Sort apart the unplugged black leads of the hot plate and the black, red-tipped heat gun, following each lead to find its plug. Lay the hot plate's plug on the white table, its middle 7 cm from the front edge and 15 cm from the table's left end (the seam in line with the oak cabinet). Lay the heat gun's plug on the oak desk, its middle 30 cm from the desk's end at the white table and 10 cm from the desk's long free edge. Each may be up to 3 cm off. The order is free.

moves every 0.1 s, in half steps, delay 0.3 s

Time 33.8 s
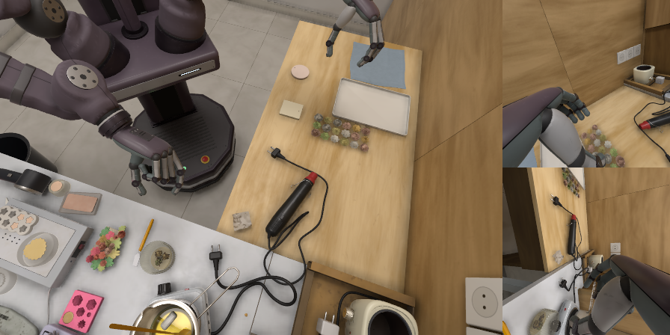C566 R450631293502572431600500502034t515507640i515578641m507535580r491532570l478532563e343543338 L565615382491591459417516553070t515501640i521416641m504415641r487415636l472412621e483518455

hold
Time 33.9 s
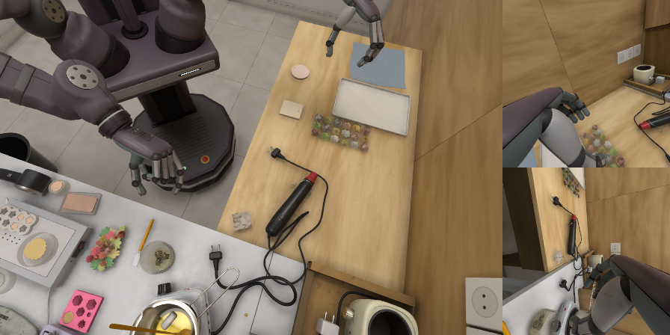C566 R450631293502572431600500502034t515507640i515578641m507535580r491532570l478532563e343543338 L565615382491591459417516553070t515501640i521416641m504415641r487415636l472412621e483518455

done
